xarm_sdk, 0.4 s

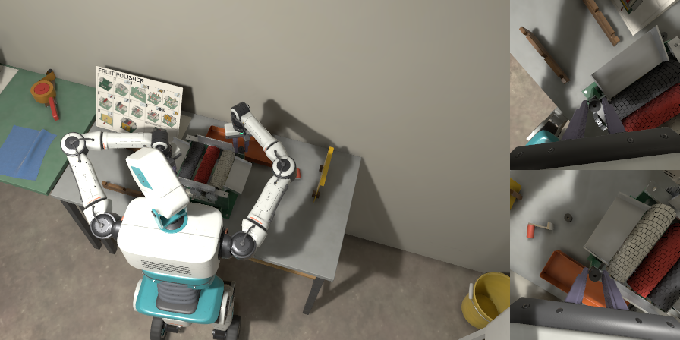R 559 -147 153, 0 0 -100, -30 95 0, 33. L 375 123 153, -1 0 -100, 80 -60 0, 34. Base. Camera -559 -346 1832, 52 6 -85, 15 -99 2
right.set_servo_cartesian([558.7, -147.5, 152.7, 180.0, 0.0, -162.7])
right.set_gripper_position(220)
left.set_servo_cartesian([375.2, 122.6, 152.8, -179.8, 0.2, 53.0])
left.set_gripper_position(224)
base.move(0.0, 0.0, 0.0)

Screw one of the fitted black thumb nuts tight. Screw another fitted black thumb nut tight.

right.set_servo_cartesian([558.8, -147.7, 152.7, 180.0, 0.0, -162.8])
right.set_gripper_position(1)
left.set_servo_cartesian([375.1, 122.5, 152.7, -179.6, 0.1, 52.9])
left.set_gripper_position(0)
base.move(-0.1, 0.0, 0.0)
